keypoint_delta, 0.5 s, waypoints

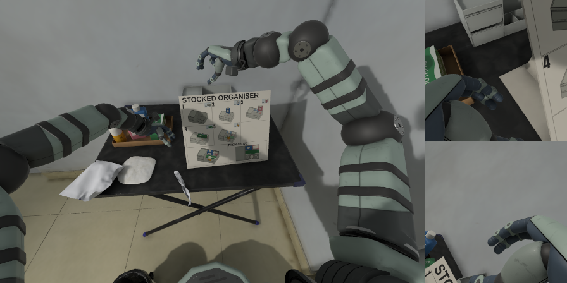R -22 214 488, -49 83 25, -53 -51 67, 40, tips 13 13 105, 20 66 105, 5 65 105, -8 34 55. L -171 477 454, 58 79 -21, 7 -31 -95, 50, tips 13 -8 105, 20 -70 105, 6 -71 105, -8 -34 56. Base. Head -12 46. Camera 1328, 0 73 69, 100 0 0

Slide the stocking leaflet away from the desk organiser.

R499500500502502498497497504i500500500m500501500r500500500 L500504504540451498533475487t500500500i500500500m500500501r500500499 B500500500 E501500
